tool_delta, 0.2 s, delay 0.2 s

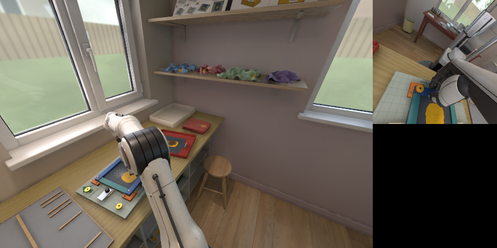R -227 584 534, 1 100 0, 75 0 -66, 10, tips 21 51 177, 33 82 178, 9 82 178, -14 57 94, -30 55 85. Base. Camera 1452, 0 49 87, 100 0 0

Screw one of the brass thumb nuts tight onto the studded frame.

R500499491500499499511t500492500i500508500m500508500r500500499l501500499 B500500500
